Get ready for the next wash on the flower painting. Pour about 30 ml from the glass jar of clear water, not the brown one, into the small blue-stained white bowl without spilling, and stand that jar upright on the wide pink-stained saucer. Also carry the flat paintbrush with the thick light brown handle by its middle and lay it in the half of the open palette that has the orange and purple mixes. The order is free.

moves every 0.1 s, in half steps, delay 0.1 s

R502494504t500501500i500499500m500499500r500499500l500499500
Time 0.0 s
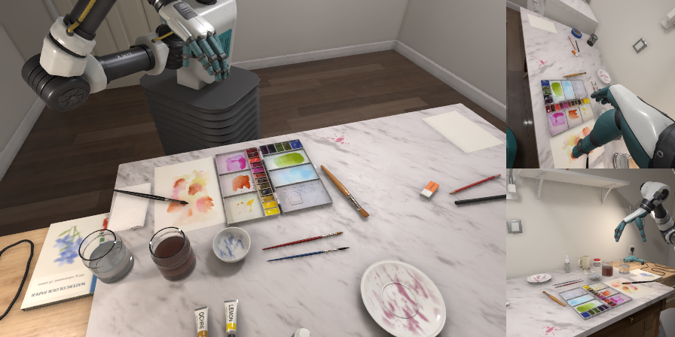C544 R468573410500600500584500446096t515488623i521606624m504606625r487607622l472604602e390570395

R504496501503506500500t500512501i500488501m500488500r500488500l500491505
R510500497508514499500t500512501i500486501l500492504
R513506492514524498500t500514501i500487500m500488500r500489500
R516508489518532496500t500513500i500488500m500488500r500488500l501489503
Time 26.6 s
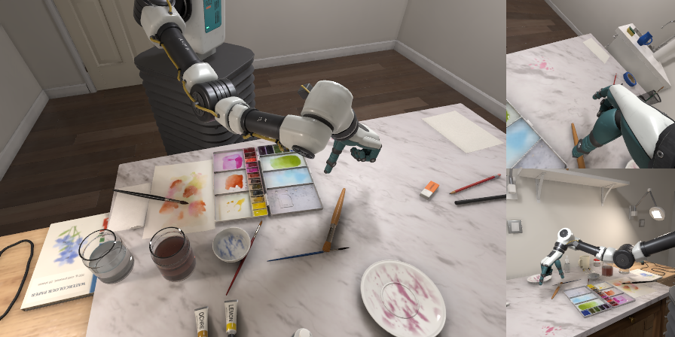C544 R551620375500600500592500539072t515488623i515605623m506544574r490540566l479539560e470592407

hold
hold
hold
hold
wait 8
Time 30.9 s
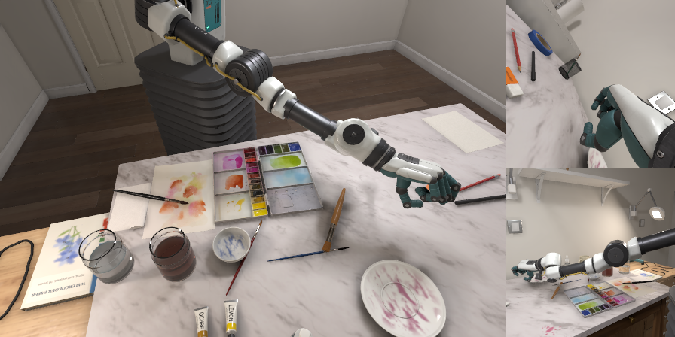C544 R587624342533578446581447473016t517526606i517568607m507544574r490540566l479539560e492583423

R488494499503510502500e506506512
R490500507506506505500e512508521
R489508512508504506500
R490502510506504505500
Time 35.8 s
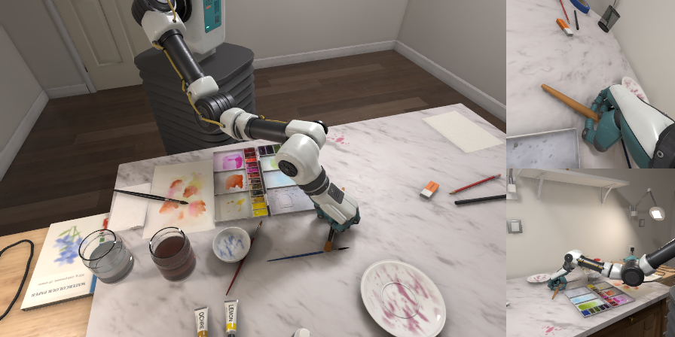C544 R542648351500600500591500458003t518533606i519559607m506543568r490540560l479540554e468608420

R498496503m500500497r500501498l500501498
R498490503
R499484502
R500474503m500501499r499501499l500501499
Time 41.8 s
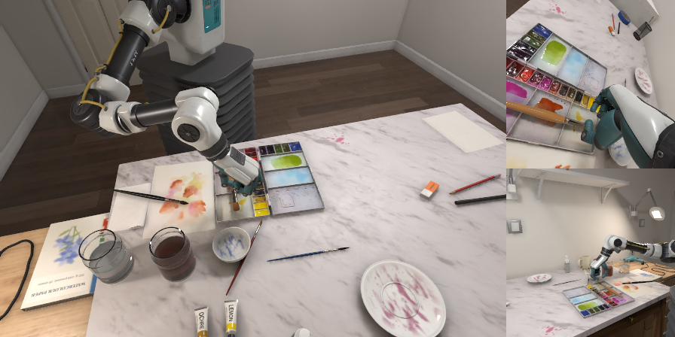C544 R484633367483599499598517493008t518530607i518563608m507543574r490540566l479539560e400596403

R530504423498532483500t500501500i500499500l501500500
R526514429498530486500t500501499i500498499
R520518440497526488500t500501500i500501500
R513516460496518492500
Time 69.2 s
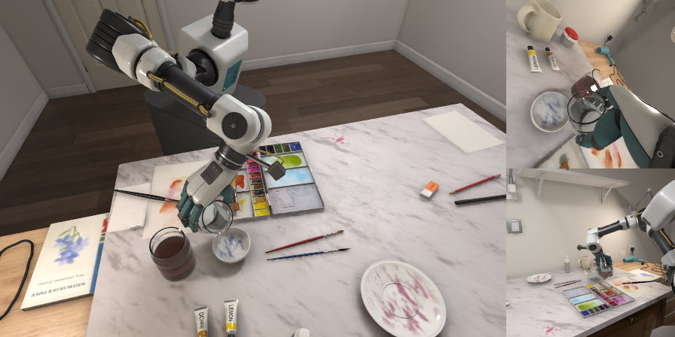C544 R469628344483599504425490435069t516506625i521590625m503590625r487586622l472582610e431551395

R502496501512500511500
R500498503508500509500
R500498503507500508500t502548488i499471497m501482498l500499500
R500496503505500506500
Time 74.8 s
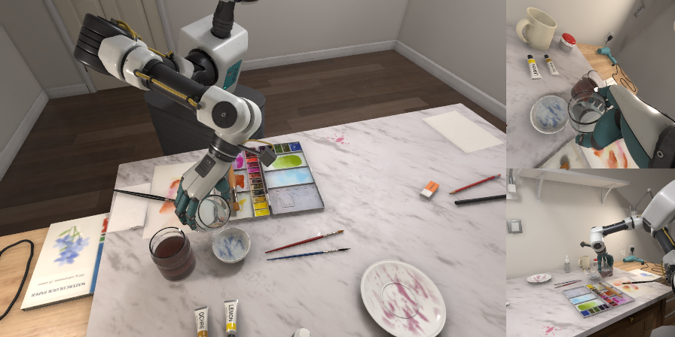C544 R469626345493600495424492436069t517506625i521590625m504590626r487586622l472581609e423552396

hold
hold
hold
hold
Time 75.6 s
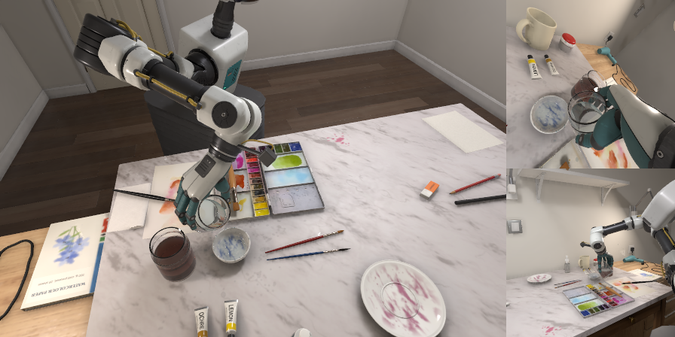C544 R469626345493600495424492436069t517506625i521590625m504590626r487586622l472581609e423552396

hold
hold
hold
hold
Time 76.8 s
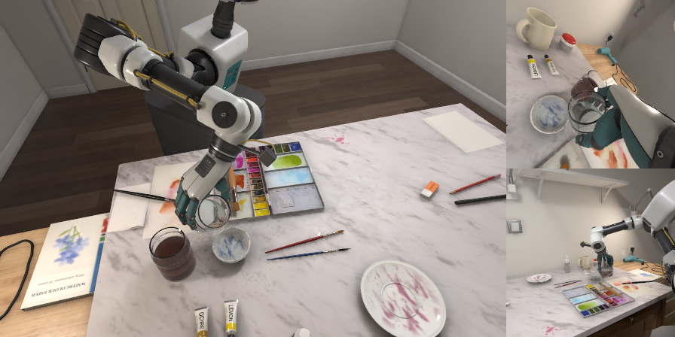C544 R469626345493600495424492436069t517506625i521590625m504590626r487586622l472581609e423552396

hold
hold
hold
hold
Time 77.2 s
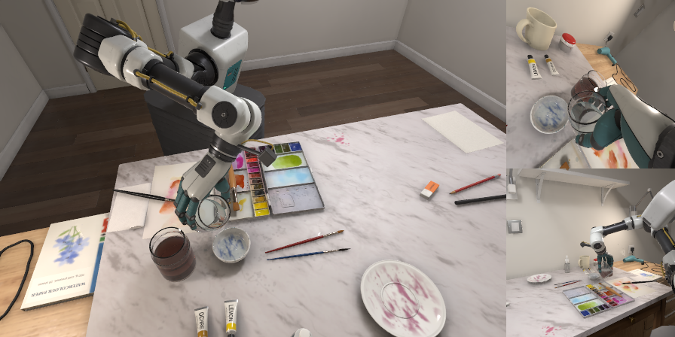C544 R469626345493600495424492436069t517506625i521590625m504590626r487586622l472581609e423552396

hold
hold
hold
hold
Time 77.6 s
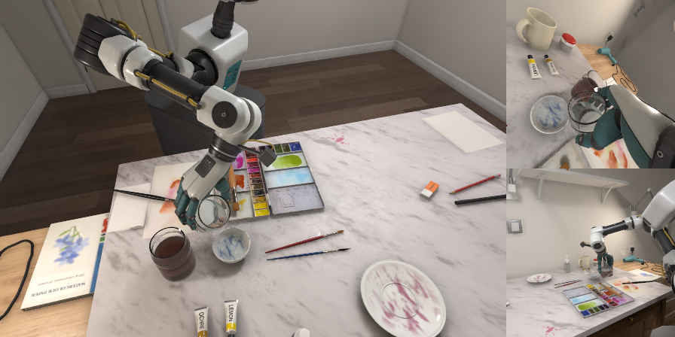C544 R469626345493600495424492436069t517506625i521590625m504590626r487586622l472581609e423552396

hold
hold
hold
hold
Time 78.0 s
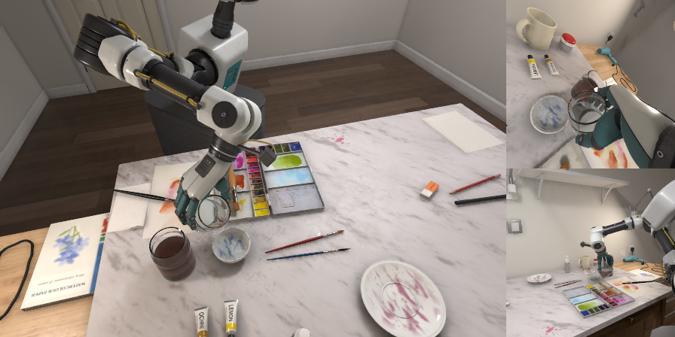C544 R469626345493600495424492436069t517506625i521590625m504590626r487586622l472581609e423552396

hold
hold
hold
hold
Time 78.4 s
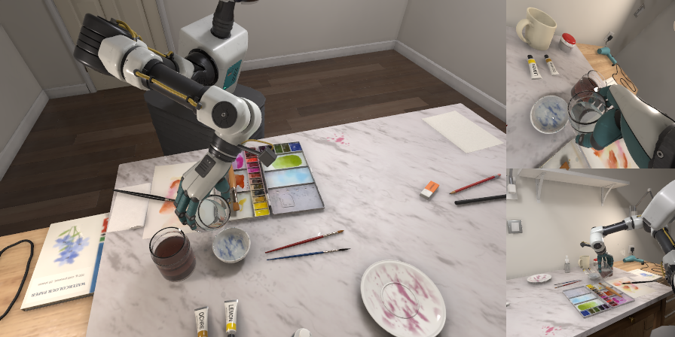C544 R469626345493600495424492436069t517506625i521590625m504590626r487586622l472581609e423552396

hold
hold
hold
hold
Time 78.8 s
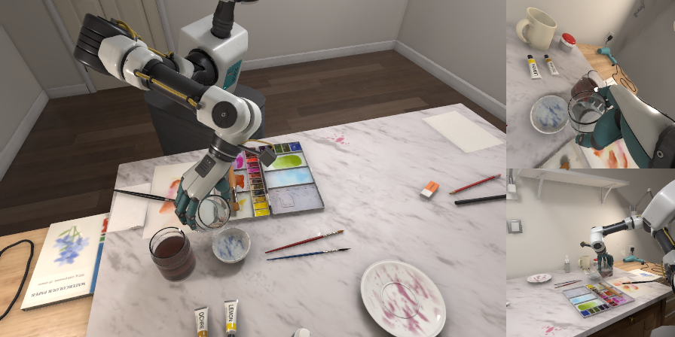C544 R469626345493600495424492436069t517506625i521590625m504590626r487586622l472581609e423552396

hold
hold
hold
hold
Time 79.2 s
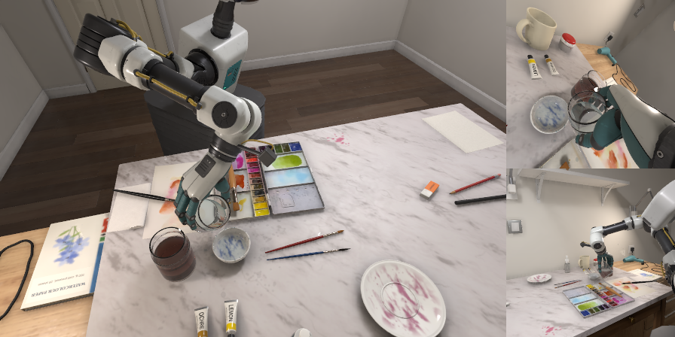C544 R469626345493600495424492436069t517506625i521590625m504590626r487586622l472581609e423552396

hold
hold
hold
hold
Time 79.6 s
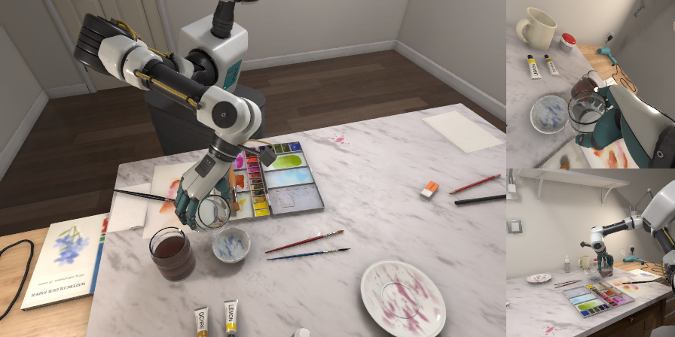C544 R469626345493600495424492436069t517506625i521590625m504590626r487586622l472581609e423552396

hold
hold
hold
hold
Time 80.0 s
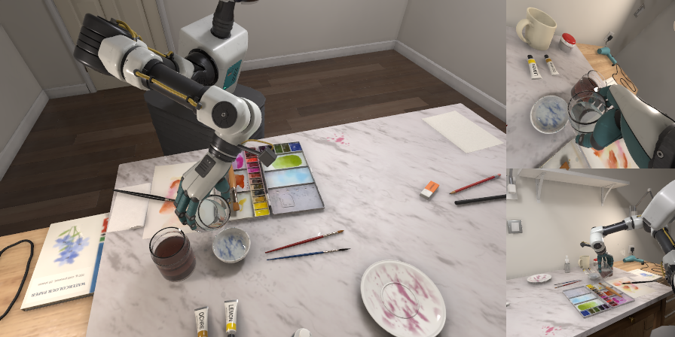C544 R469626345493600495424492436069t517506625i521590625m504590626r487586622l472581609e423552396

hold
hold
hold
hold
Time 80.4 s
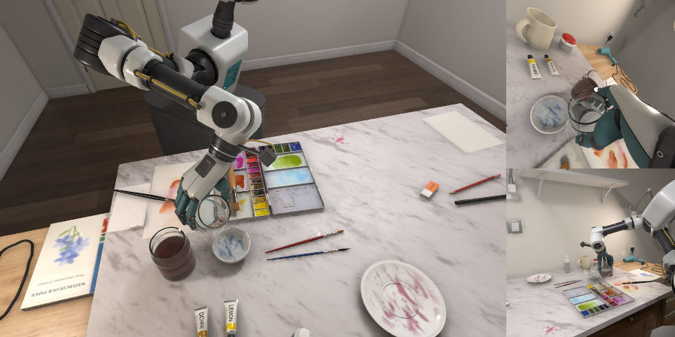C544 R469626345493600495424492436069t517506625i521590625m504590626r487586622l472581609e423552396

hold
hold
hold
hold
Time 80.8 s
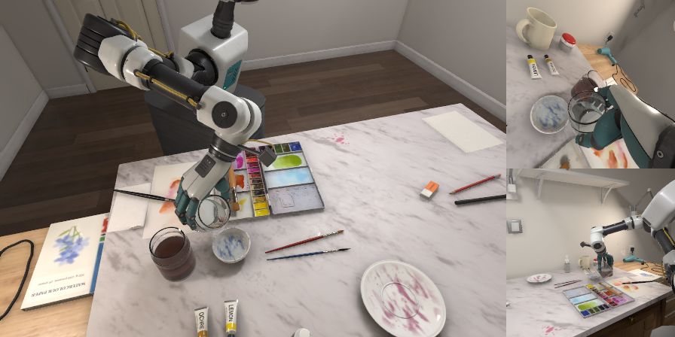C544 R469626345493600495424492436069t517506625i521590625m504590626r487586622l472581609e423552396

hold
R500496503502498504500
R500498503505498506500
R503502500510498513500
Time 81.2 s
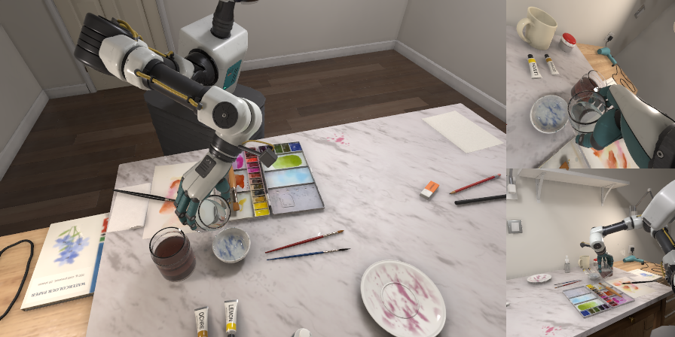C544 R469626345493600495424491436069t517506625i521590625m504590626r487586622l472581609e424552396

R504504498514500515500
R504504498515500516500
R503500500515500516500
R502498501514500515500
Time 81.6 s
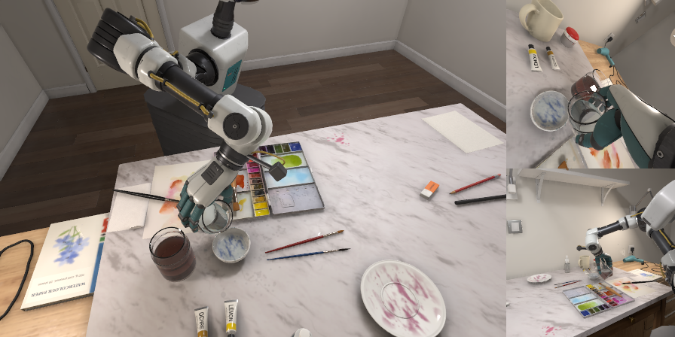C544 R469628344482598505425490434069t517506625i521590625m504590626r487586622l472581609e432551395

R502498501510500513500
R502498501510500510500
R502498501508500509500
R502498501508500509500
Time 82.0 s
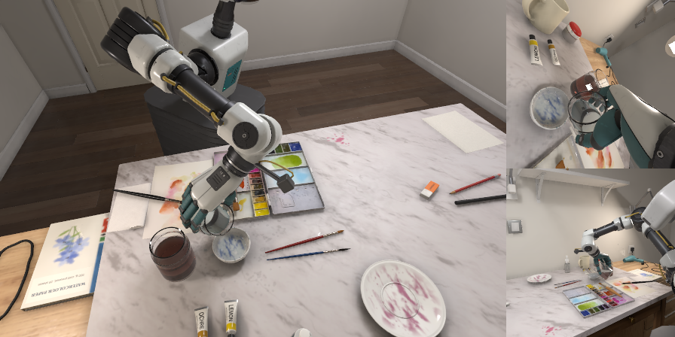C544 R469629344474596512426489433069t517506625i521590625m504590626r487586622l472581609e439551395

R502498501507500508500
R500494500504500505500
R499494502502500504500
R499494502503500502500
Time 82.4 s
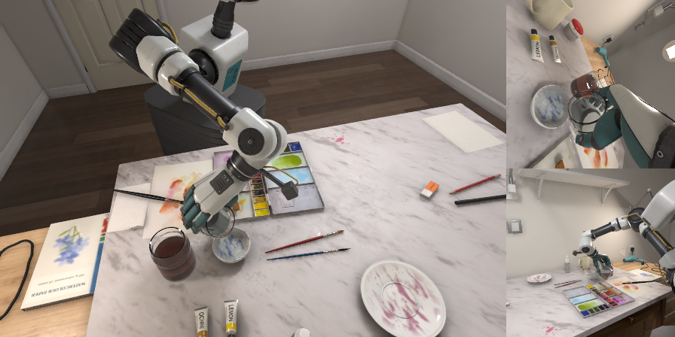C544 R469629344469593517427488433069t517506625i521590625m504590626r487586622l472581609e443551394

R500496503503500502500
hold
R500496503500500503500
R500494503500500503500
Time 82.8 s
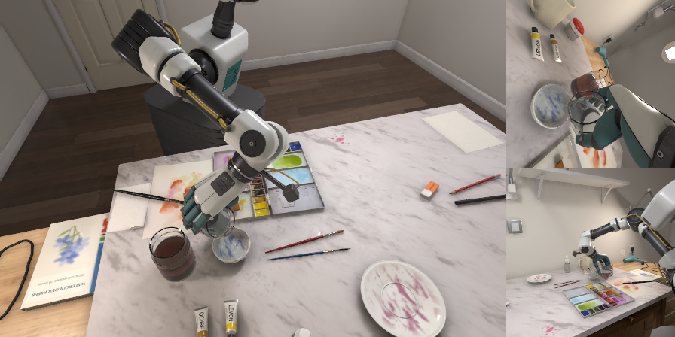C544 R469629344467593519427488433069t517506625i521590625m504590626r487586622l472581609e444551394

R500494503503500502500
hold
R499494502500500500500
R498492503495500496500
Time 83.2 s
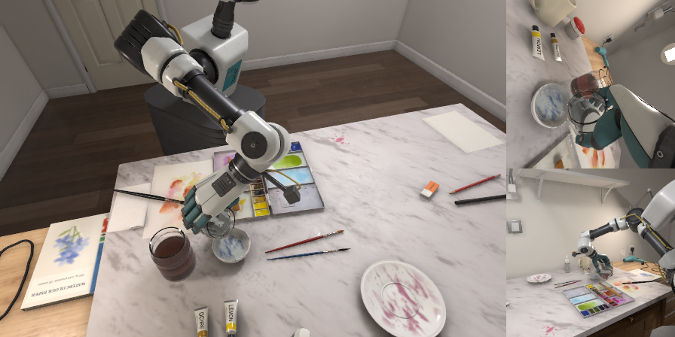C544 R470629344466592520427488432069t517506625i521590625m504590626r487586622l472581609e445552394

R496490505490500490500
R495486506483500482500
R494484508478500476500
R493482510475500474500
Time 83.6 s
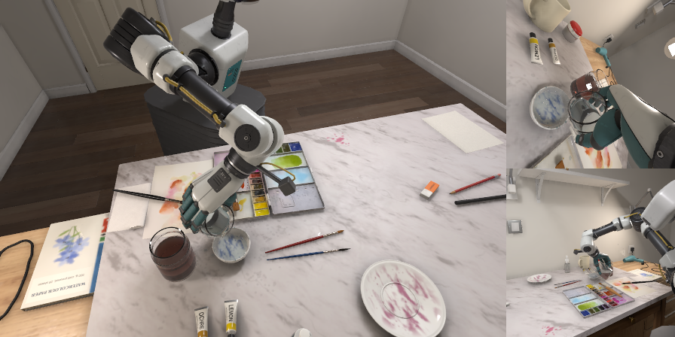C544 R469629344474596512426489433069t517506625i521590625m504590626r487586622l472581609e440551394

R493480510475500474500
R494482508478500479500
R495484506485500484500
hold
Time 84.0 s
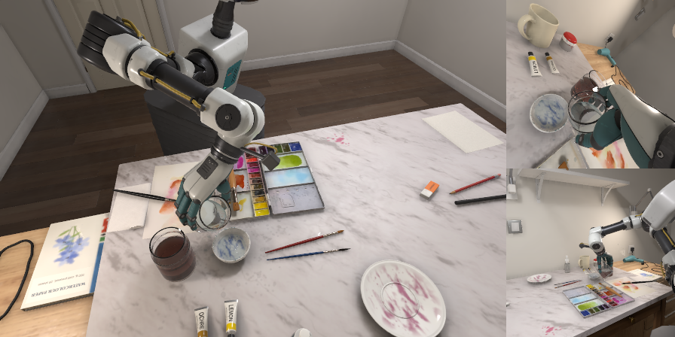C544 R469626345491600496425491435069t517506625i521590625m504590626r487586622l472581609e426551396

hold
hold
R500492503
hold
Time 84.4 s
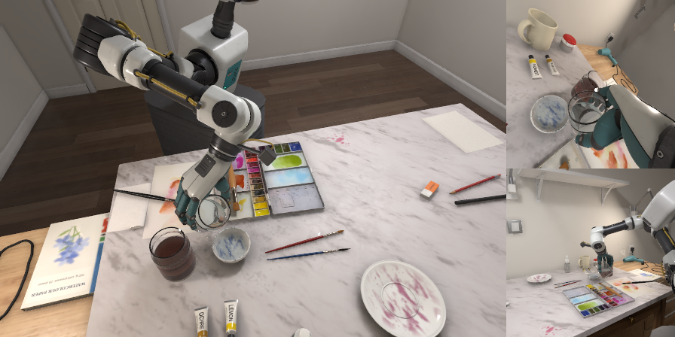C544 R469626345493600495424491435069t517506625i521590625m504590626r487586622l472581609e423552396

hold
hold
hold
hold
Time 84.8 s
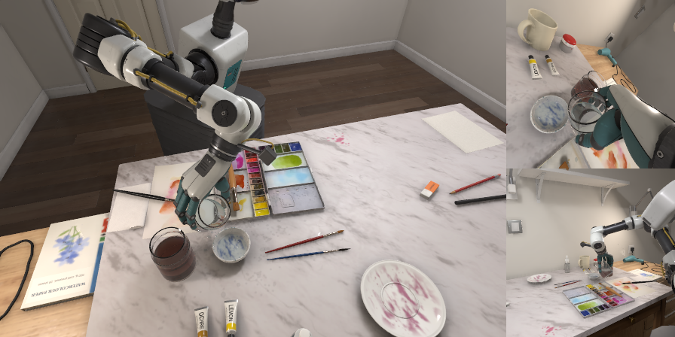C544 R469626345493600495424491435069t517506625i521590625m504590626r487586622l472581609e423552396

hold
hold
hold
hold
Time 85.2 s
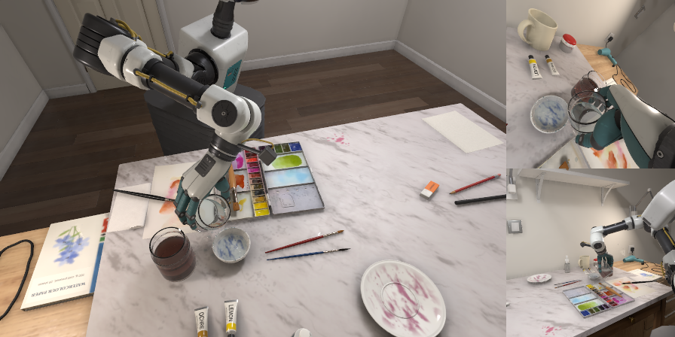C544 R469626345493600495424491435069t517506625i521590625m504590626r487586622l472581609e423552396

hold
hold
hold
hold
